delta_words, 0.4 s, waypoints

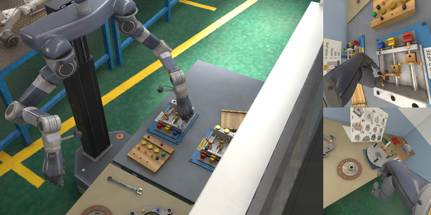R -414 1136 723, 0 100 0, 8 0 -100, 10, tips 18 29 106, 18 65 108, 6 43 74, -10 40 66, -21 39 59. L 103 1292 1216, 23 92 31, -7 -31 95, 11, tips 15 -28 125, 15 -65 126, 6 -44 75, -10 -40 66, -21 -39 60. Base. Camera 1358, -1 71 70, 100 2 0

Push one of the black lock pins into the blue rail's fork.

R right 0 open 1t500500500i500500500m500500500r500500500l501500500 L left 2 tipnear 1 close 7t500495500i501505500m500500500r500500500l500500500 B500500500
